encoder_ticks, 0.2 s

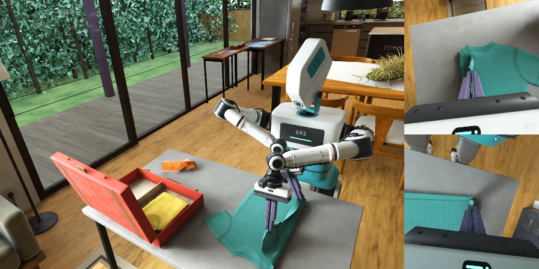R joints 121 17 -117 124 -76 36 -82, 306 60 825, 0 43 -91, 0 91 43, 4. L joints 110 5 -109 67 -81 77 -120, 597 28 875, 29 7 -95, 2 -100 -6, 4. Torso joints 226. Base. Camera 1353 290 1672, -73 -52 -45, -55 83 -7
3424,2245,721,3462,1184,2460,1112,4,3301,2109,804,2815,1122,2925,685,4,226,0,0,2048

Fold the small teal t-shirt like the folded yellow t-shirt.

3413,2280,702,3489,1146,2422,1116,4,3291,2084,796,2820,1102,2905,721,4,226,0,0,2048
